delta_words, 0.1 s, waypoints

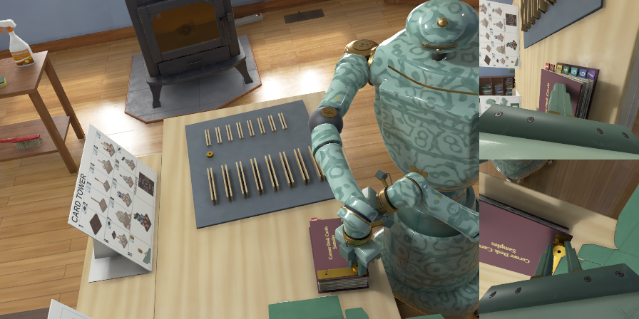R 115 1177 820, -1 100 0, 58 1 -82, 22. L 111 1184 985, -79 60 14, 59 80 -10, 0. Base. Camera 1257, -11 67 73, 99 16 0

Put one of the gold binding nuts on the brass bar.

R down 1 cw 27 close 22 L down 3 tipright 1 open 1 B500500500
